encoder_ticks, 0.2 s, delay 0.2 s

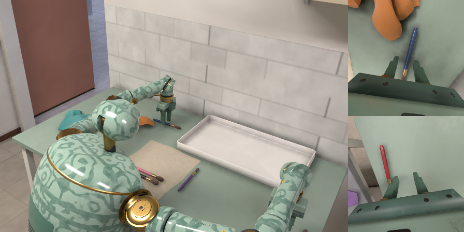R joints 132 70 -99 89 -126 125 -47, 552 -460 71, -1 1 -100, -38 93 2, 39. L joints 114 32 -80 43 -139 122 76, 716 359 28, -1 0 -100, 95 30 -1, 40. Torso joints 110. Base. Camera -290 -861 972, 57 65 -50, 76 -65 2
3554,2850,917,3063,610,3472,1510,39,3340,2414,1133,2543,465,3441,2912,40,110,0,0,2048

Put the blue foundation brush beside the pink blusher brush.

3541,2842,908,2929,590,3457,1481,39,3340,2415,1133,2544,465,3441,2912,40,110,0,0,2048
